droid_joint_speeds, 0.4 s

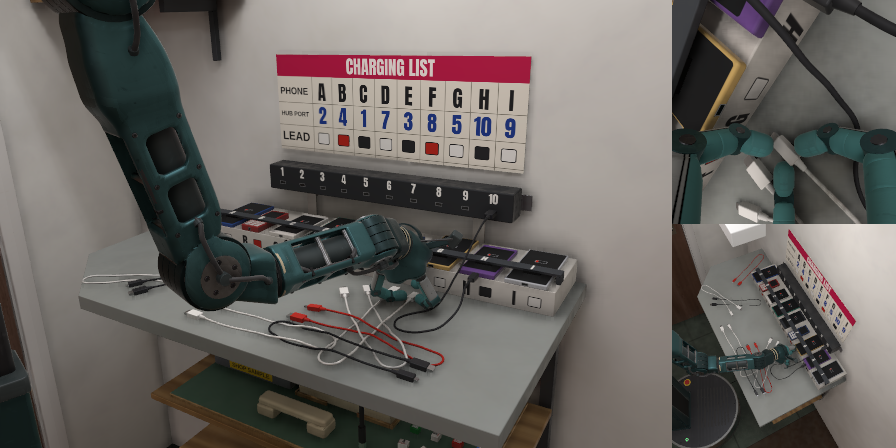R joints 0 7 83 49 -32 126, 579 72 5, 45 21 -87, -79 -37 -50, 21, tips 0 -19 136, 17 10 136, -16 9 136. Torso joints 756. Base. Camera -127 -645 491, 57 76 -33, 79 -61 -3

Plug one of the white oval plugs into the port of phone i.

[-0.09, -0.03, 0.00, -0.35, 0.21, 0.41, 0.89, 0.000, 0.013, 0.000, -0.012, -0.007, -0.001, 0.011, -0.005, -0.001, 0.000, 0.000, 0.000, 0.000]
